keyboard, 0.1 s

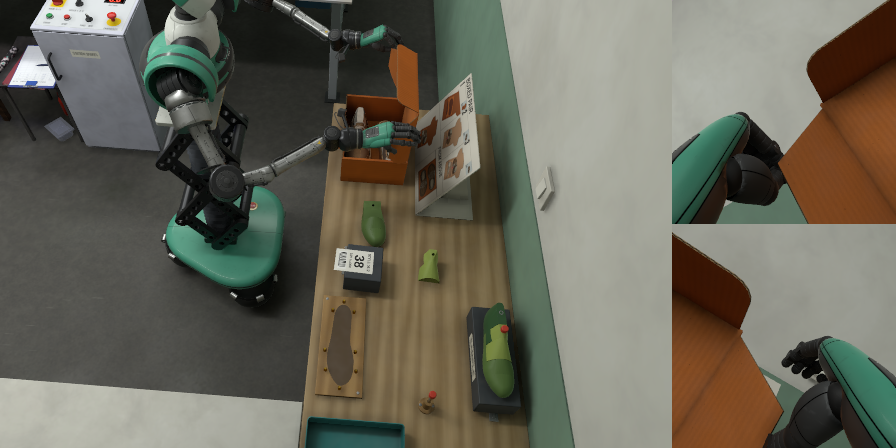R 252 1225 1150, 80 59 7, 60 -80 -4, 82, tips 13 -2 124, 21 95 125, 4 95 125, -12 96 122, -27 93 108. L 266 1240 1591, 87 47 -15, -47 88 3, 0, tips 11 -51 119, 20 -40 121, 1 -52 126, -13 -47 121, -27 -49 109. Base. Camera 1513, 3 82 57, 100 -4 0

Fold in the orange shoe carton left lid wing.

R> a3 f1 w7 i2 q1 j3 thumb 1 0 0 L> a6 s6 thumb 1 -1 -1
